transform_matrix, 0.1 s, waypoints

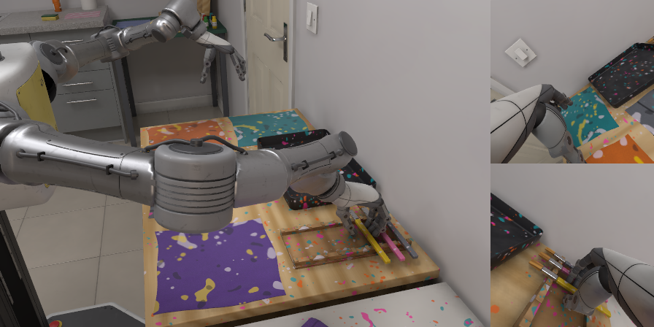R 772 -243 827, 17 0 -99, 99 -2 17, 22, tips 15 32 134, 25 70 135, 7 69 135, -11 71 132. L 578 347 1007, 0 0 -100, -100 0 0, 104, tips 9 10 133, 25 -112 135, 7 -113 135, -11 -113 131. Base. Camera 375 -924 1427, 18 85 -49, 97 -22 -4
right matrix: 0.024 0.985 0.171 0.772 1.000 -0.024 -0.001 -0.243 0.003 0.171 -0.985 0.827; gripper: 0.022; thumb: 0.015 0.032 0.134; index: 0.025 0.070 0.135; middle: 0.007 0.069 0.135; ring: -0.011 0.071 0.132
left matrix: 0.000 -1.000 -0.002 0.578 -1.000 0.000 -0.001 0.347 0.001 0.002 -1.000 1.007; gripper: 0.104; thumb: 0.009 0.010 0.133; index: 0.025 -0.112 0.135; middle: 0.007 -0.113 0.135; ring: -0.011 -0.113 0.131
base: 0.000 0.000 0.000

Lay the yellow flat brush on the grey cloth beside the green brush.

right matrix: 0.015 0.983 0.182 0.774 1.000 -0.015 -0.003 -0.243 0.000 0.182 -0.983 0.827; gripper: 0.017; thumb: 0.015 0.035 0.134; index: 0.025 0.069 0.135; middle: 0.007 0.068 0.135; ring: -0.011 0.066 0.132
left matrix: 0.000 -1.000 -0.001 0.578 -1.000 0.000 -0.001 0.348 0.001 0.001 -1.000 1.007
base: 0.000 0.000 0.001
